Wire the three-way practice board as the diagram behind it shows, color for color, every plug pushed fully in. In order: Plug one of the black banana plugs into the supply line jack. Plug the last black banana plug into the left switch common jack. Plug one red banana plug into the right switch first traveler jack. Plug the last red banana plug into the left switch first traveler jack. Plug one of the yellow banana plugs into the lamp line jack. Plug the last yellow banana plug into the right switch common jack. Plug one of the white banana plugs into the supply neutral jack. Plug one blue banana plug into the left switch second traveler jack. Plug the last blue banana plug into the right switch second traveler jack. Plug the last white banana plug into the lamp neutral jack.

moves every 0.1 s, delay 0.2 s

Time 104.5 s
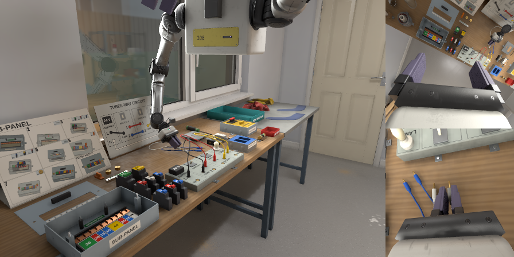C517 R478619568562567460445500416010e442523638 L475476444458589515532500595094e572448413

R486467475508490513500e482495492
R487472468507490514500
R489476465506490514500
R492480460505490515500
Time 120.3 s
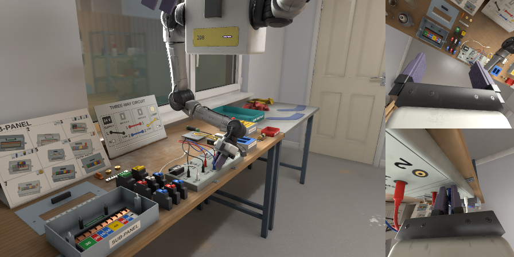C517 R524624512451583474554506416010e485562572 L475476444458589515532500595094e572448413

hold
R500499500500500500512
R502497502
R505493503
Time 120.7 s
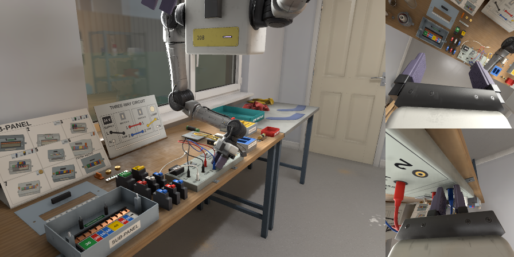C517 R524624512451583474554506416019e485562571 L475476444458589515532500595094e572448413

R508484504501500498500
R508475504502499496500
R501467505505497493500e487500508
R493462505507496490500e478500509
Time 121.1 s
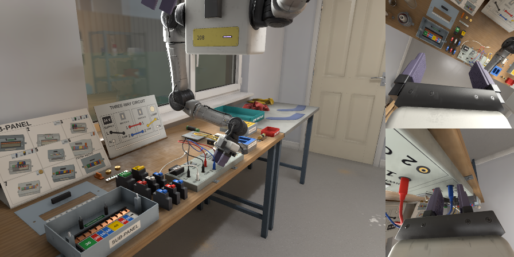C517 R527619513453584475554505416032e485562574 L475476444458589515532500595094e572448413

R483465509508495488500e471499514
R478471517510494486500e467498520
R475479527511494486500e465495526
R477485535510495486500e464491531
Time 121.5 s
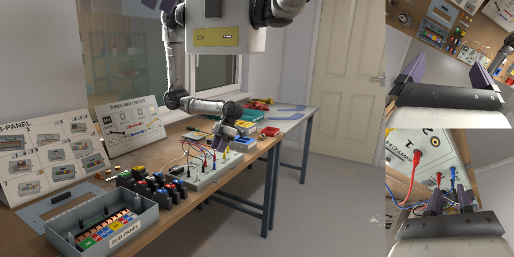C517 R522604517469593482561505421032e473562580 L475476444458589515532500595094e572448413

R481489543511495486500
R486491546512495486500
R491491548512495487500
R495492549512495487500
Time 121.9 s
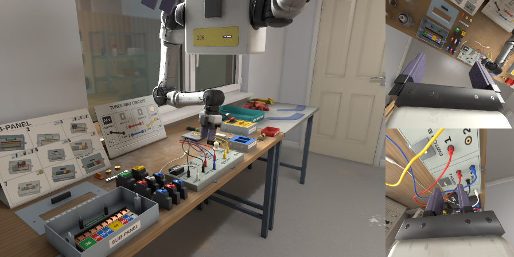C517 R513597533491599496568503427032e459557594 L475476444457589515532500595094e572448413

R498494550512496487500e476482530
R501497551512496487500
R503500551513496487500
R506503551514496487500
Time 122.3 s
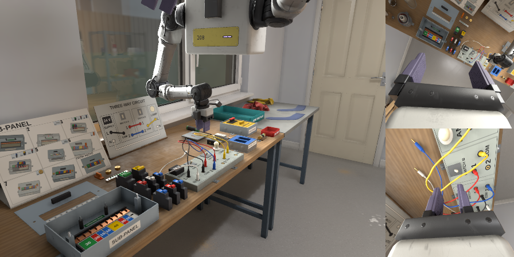C517 R511594554510599514573502432032e448549608 L475476444458589515532500595094e572448413

R508508549513496488500
R509514548513496488500
R508521543514496488500
R506527535514496488500
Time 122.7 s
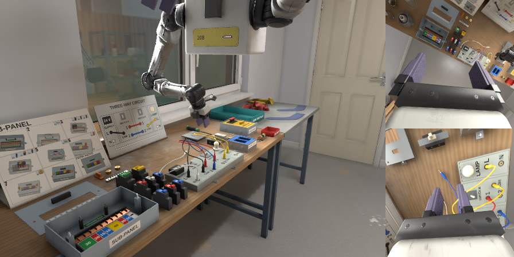C517 R514596577527590534578501437032e443541618 L475476444458589515532500595094e572448413

R501532521515496489500e497506488
R494535507515496489500
R488534490514497490500
R486529480513498491500
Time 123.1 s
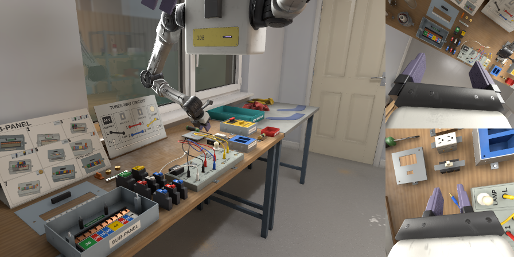C517 R515609590538574555582500442032e442543614 L475476445458589515532500595094e572448413

R489520480509498493500
R492511486506499495500
R496505494
hold
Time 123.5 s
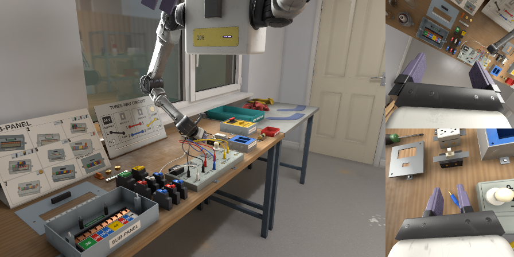C517 R510620583545559567583499445032e444549603 L475476444458589515532500595094e572448413

hold
hold
R501506500500498500495
R503512500500496500500
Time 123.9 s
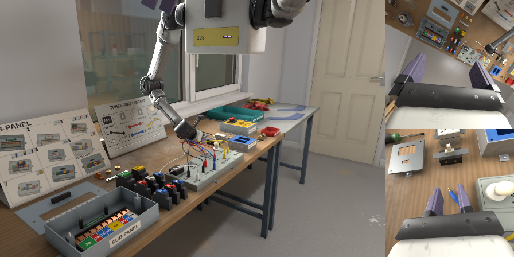C517 R509621582545557568583499445032e444549602 L475476444458589515532500595094e572448413

R505517500500496500500
R504519501500497501500
R503517501500498501500
R502513502
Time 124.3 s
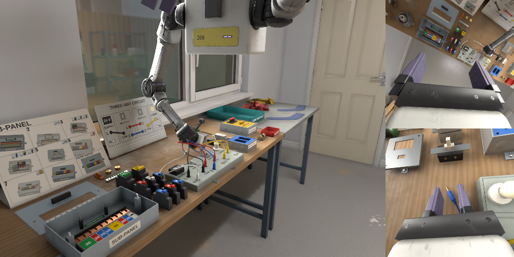C517 R511627582542557571586500449027e448552599 L475476444458589515532500595094e572448413

R501508502
R500504501
R500502500
R500502500500500500473
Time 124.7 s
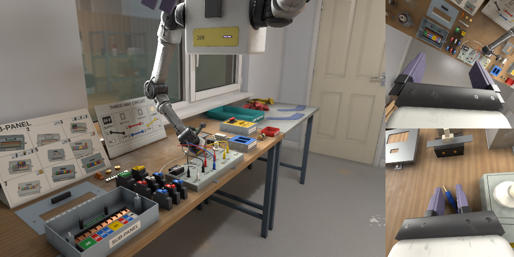C517 R512631583541557571587500450027e450553597 L475476444458589515532500595094e572448413

hold
hold
hold
hold
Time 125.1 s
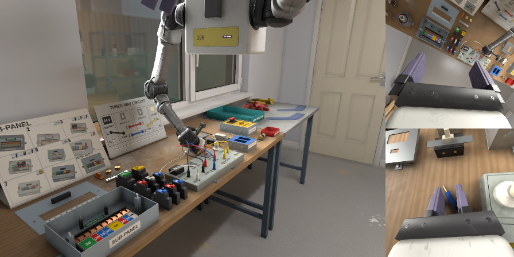C517 R512631583541557571587500450027e450553597 L475476444458589515532500595094e572448413

hold
hold
hold
hold
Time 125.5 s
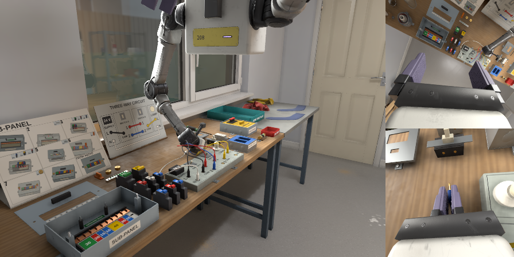C517 R511631582541557571587500450010e450553597 L475476444458589515532500595094e572448413

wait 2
R496497502498500501500
R490491504497501502500
R479480505494501504500
R471472503491501506500
R464469498488502507500
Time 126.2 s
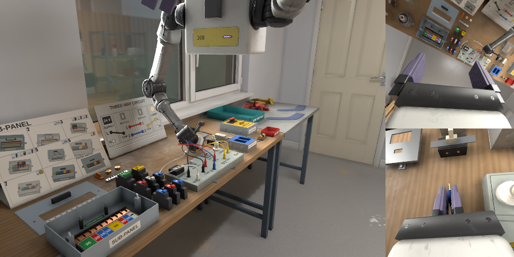C517 R507627584540562568586500449010e445550602 L475476444458589515532500595094e572448413

R462469492486503508500
R461470485486503509500
R462471479486504510500
R467473471486504510500
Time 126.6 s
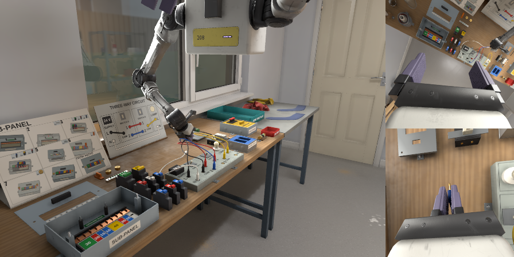C517 R491613580533579552584500446010e430537611 L475476444457589515532500595094e572448413

R475473466486504510500
R491475462486505510500
R506478462486506511500
R522483465486506511500
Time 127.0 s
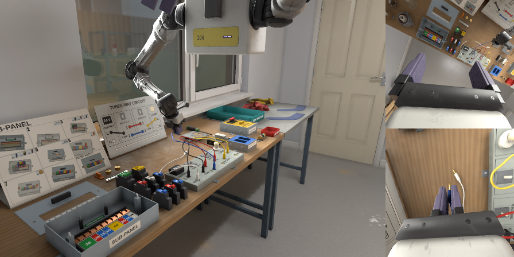C517 R480601566523592532580500441010e423531612 L475476444457589515532500595094e572448413

R534488469487506511500e530529489
R541492473487507511500e539533487
R543494474487507512500e546533488
R544497477488507512500e551530488
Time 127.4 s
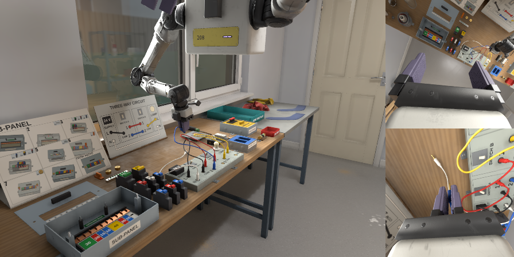C517 R494595552509599511574500433010e435542608 L475476444458589515532500595094e572448413

R544499478489508512500e553526486
R543501478489508512500e553523484
R541503478489508513500e553519482
R539506477490509513500e551515480
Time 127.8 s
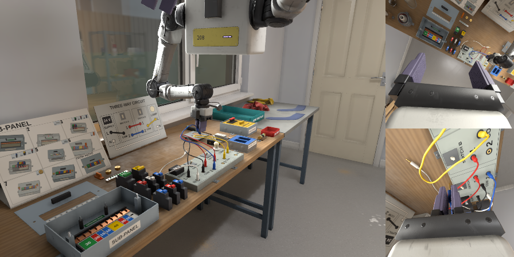C517 R513595542491599493566501425010e458554602 L475476444458589515532500595094e572448413

R537510477490509513500e549511478
R533517477491509513500e545508478
R527524480492510513500e541505478
R520530484492510513500
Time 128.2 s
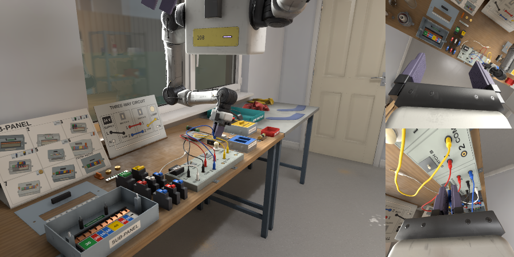C517 R529599532469593482554501416010e480560593 L475476444458589515532500595094e572448413

R513534489493509512500
R507533494495507509500
R503527498497505507500
R500518500498503504500
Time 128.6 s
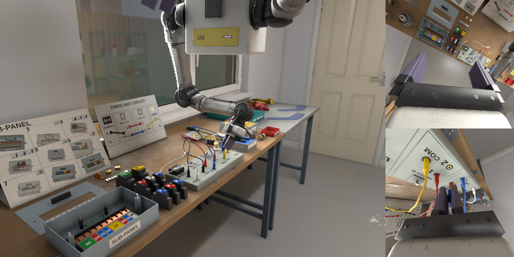C517 R536613527450584478542501409010e494560585 L475476444458589515532500595094e572448413

R500509500
R500504500
hold
hold
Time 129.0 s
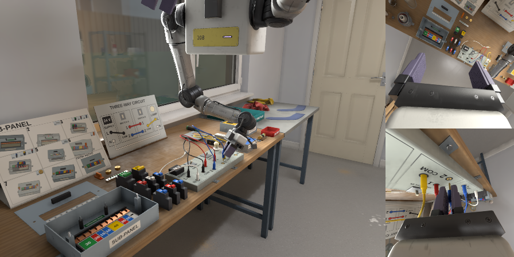C517 R536619527447582478539501408010e497560584 L475476444458589515532500595094e572448413

hold
hold
hold
hold
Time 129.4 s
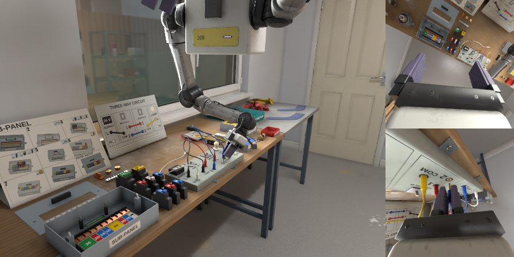C517 R536619527447582478539501408010e497560584 L475476444458589515532500595094e572448413

hold
R499502500
R499505500499500501500
R499506500
R500507500e499501496
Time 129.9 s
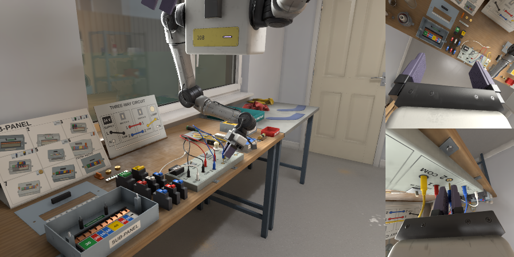C517 R535620527446581477539500408010e497560584 L475476444458589515532500595094e572448413

R500507500e499501495
R500507500500500499500
R500508500
R500509501
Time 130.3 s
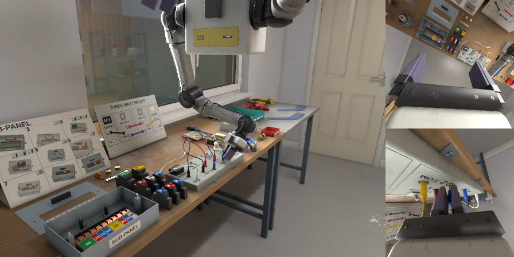C517 R535622527446581477539500408010e496560582 L475476444458589515532500595094e572448413

R500509501501500499500
R499509501
R499509501
hold
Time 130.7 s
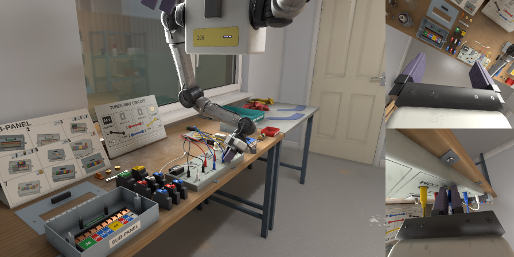C517 R536625527446581477539500408010e497560581 L475476444458589515532500595094e572448413

hold
R499504501
R500500501500500499510
R500500501500500500507
hold
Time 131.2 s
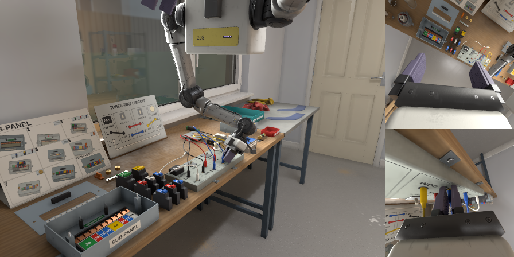C517 R535625527446581477539500408010e497560582 L475476444458589515532500595094e572448413

hold
hold
hold
R500499500
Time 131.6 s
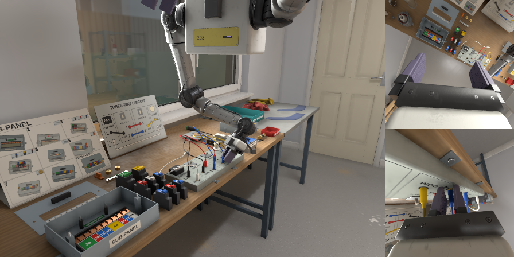C517 R535625527446581477539500408017e497560582 L475476444458589515532500595094e572448413

R499494499
R498489499
R498489499
R498491499
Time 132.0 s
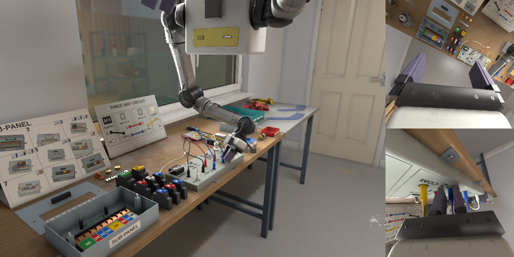C517 R535622527446581477539500408017e496560583 L475476444458589515532500595094e572448413

R499495499
R499498500
hold
R500500500500500500483
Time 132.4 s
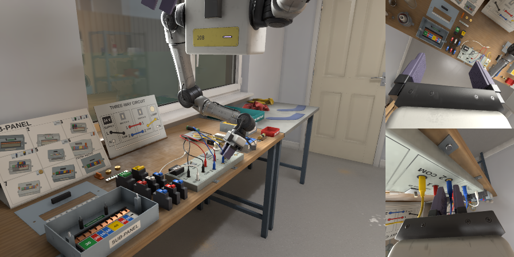C517 R535619526446581477539500408017e496560583 L475476444458589515532500595094e572448413

hold
hold
hold
hold
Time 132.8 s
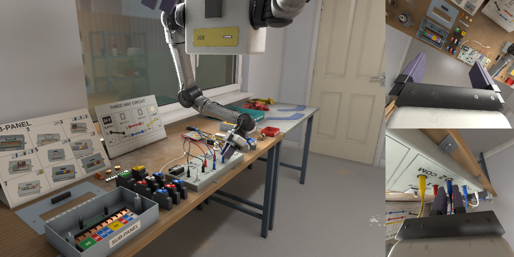C517 R535619526446581477539500408006e496560583 L475476444458589515532500595094e572448413

hold
R500502501
R499505501501500499500
R499509502
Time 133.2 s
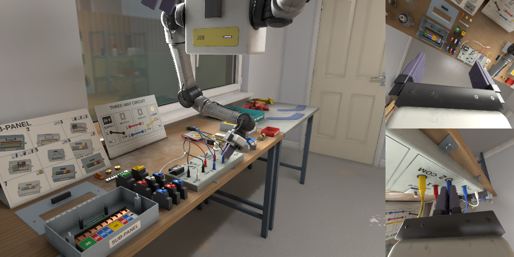C517 R535619526446581477539500408005e496560583 L475476444458589515532500595094e572448413

R499512503502500498500
R499511503
R498510503503499498500
hold
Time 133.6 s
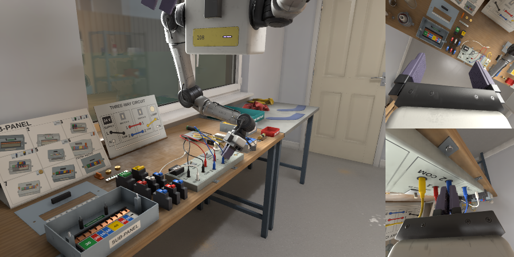C517 R535620526446581477539500408005e496560583 L475476444458589515532500595094e572448413

hold
R499505502501500499500
R499501501500500500514e497501498
R499500501e497500497
Re498500499
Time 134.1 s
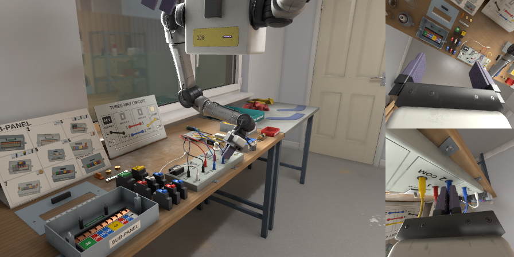C517 R535620526447581478540501408005e496560583 L475476444458589515532500595094e572448413

hold
R500499500
hold
R501500500500501500513
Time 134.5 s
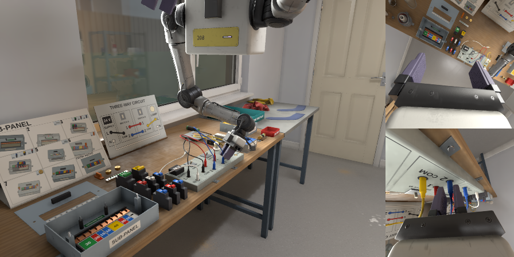C517 R534620527447582478540501408019e495560583 L475476444458589515532500595094e572448414

R503498501
R505493501
R509484503501498498500
R511476505502497497500
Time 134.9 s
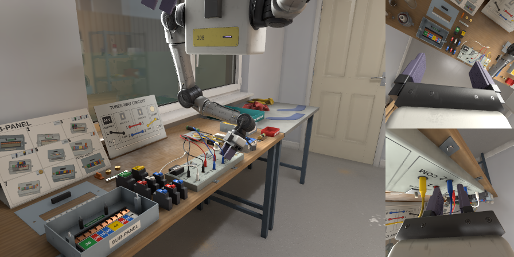C517 R535619527446582478539501408032e496560583 L475476444458589515532500595094e572448413

R507470509503495494500
R500466511504493490500
R490469515506491488500e481496529
R483474518508490487500
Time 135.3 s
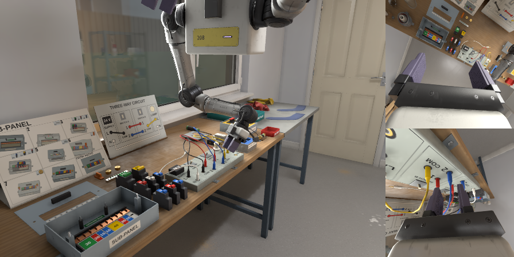C517 R539608530454586478544501410032e493559589 L475476444458589515532500595094e572448413

R477480521508490487500
R472485523508490487500
R470489525509491487500
R468492526510491488500e456490520
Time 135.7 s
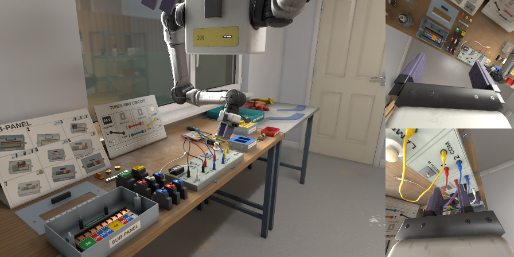C517 R531597538475595483557501418032e479557602 L475476444458589515532500595094e572448413

R468494525511491488500e453488517
R466496525511491488500e453484516
R465498525511492488500e453481515
R464501525512492488500e453479512
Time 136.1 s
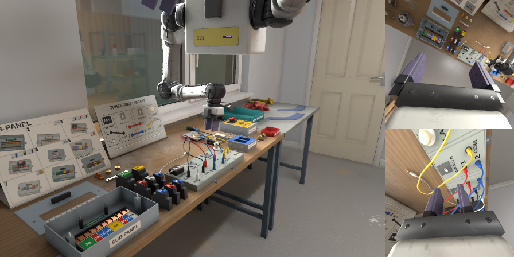C517 R517594549495600497568501427032e459551610 L475476444458589515532500595094e572448413

R463504522513492489500e454478508
R463508520513492489500e457477504
R463514516513493489500e461479499
R463519513514493489500
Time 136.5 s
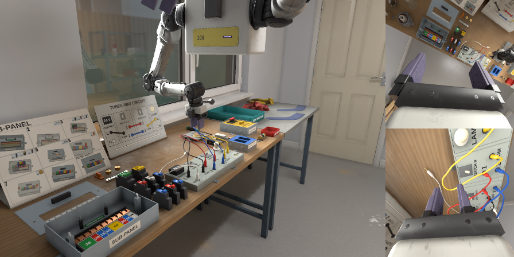C517 R501594559512598515577501436032e439541614 L475476444458589515532500595094e572448413

R464523509514494489500
R466527506515494490500
R469531504515494491500
R474533502515494490500
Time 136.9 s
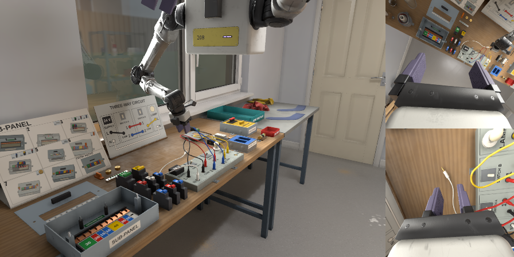C517 R484603564525590537583500444032e428536610 L475476444458589515532500595094e572448413

R486532501515495490500
R500528499515495491500e509520469
R518519499515495492500e515522469
R529509499514496493500
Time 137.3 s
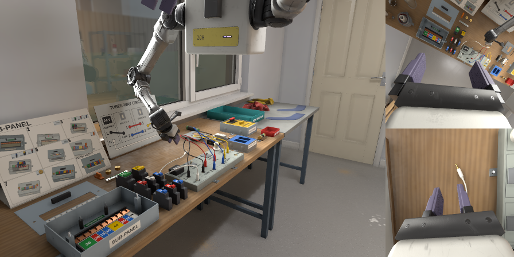C517 R476617565533574558587499451032e429542599 L475476444458589515532500595094e572448413

R529502499511497495500
R519499499507498497500
R509498500
hold
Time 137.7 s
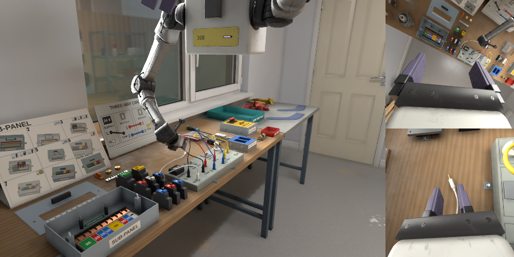C517 R486621564536558573590499456032e437550590 L475476444458589515532500595094e572448414

hold
hold
R501505505500499500492
R502511511
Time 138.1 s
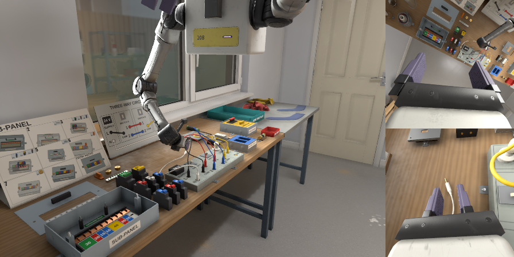C517 R488620565536557574590500457032e437550590 L475476444458589515532500595094e572448413

R504516517500498500500
R504518518
R503517513500499501500
R502514507
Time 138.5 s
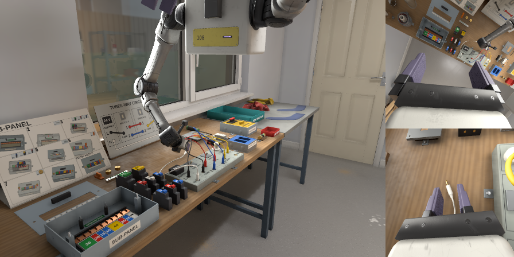C517 R489626570534557575591499459028e439551592 L475476444458589515532500595094e572448413

R501509502
R500506500
hold
R500502499499500500476
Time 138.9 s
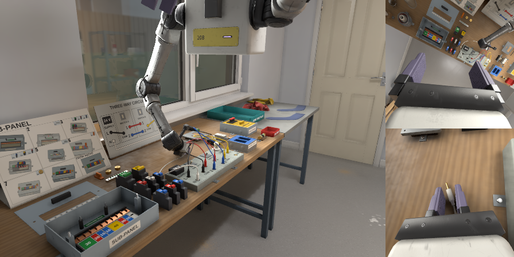C517 R490631573534557575591500459024e441552591 L475476444458589515532500595094e572448413

hold
hold
hold
hold
hold
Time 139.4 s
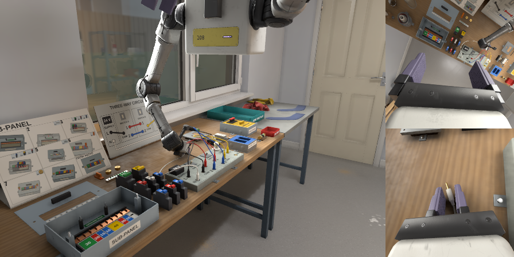C517 R489631573534557575591500459014e441552591 L475476444458589515532500595094e572448413

hold
hold
R498497504499500501500
R495491510497501502500
R491482521493503503500
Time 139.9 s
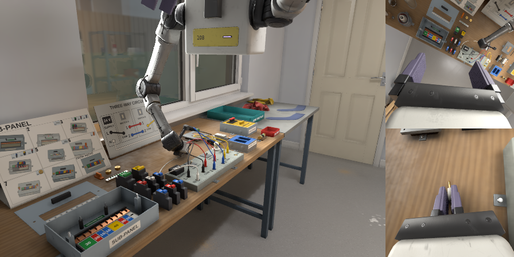C517 R489631573533557575591500459010e441551592 L475476444458589515532500595094e572448413

R490475528489505505500
R495472532487506507500
R503471531486507508500
R514470524485507509500
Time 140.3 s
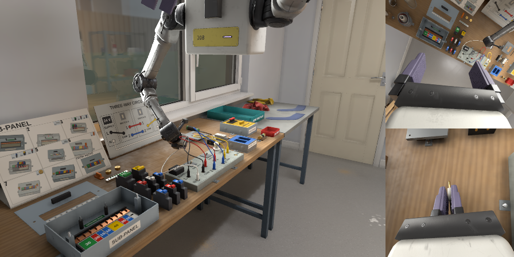C517 R486622582533569565589500454010e432540608 L475476444457589515532500595094e572448413

R524470515485507509500
R533472502485507509500
R536474493485507510500
R539477485486507511500
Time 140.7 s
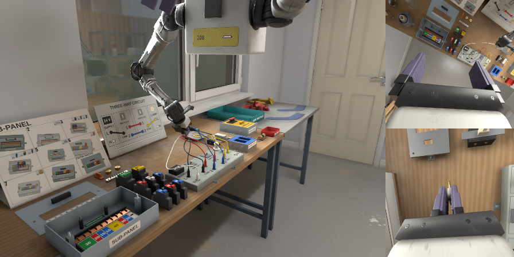C517 R493609591528585544584501445010e431530623 L475476444458589515532500595094e572448413

R539479481486506511500
R539482476486506511500
R539484474486506512500e547520502
R540487473486507513500e551521498
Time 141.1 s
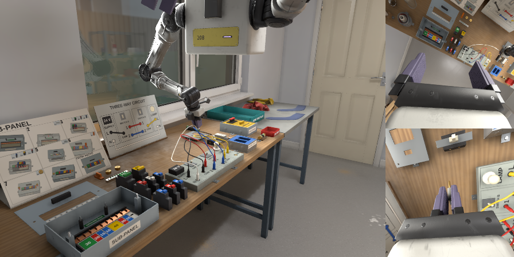C517 R510599585517596522578500437010e446535628 L475476444458589515532500595094e572448413

R539490472487507513500e554520495
R538493471487506513500e555518491
R538497470487506513500e555516486
R538502470488506513500e554514482
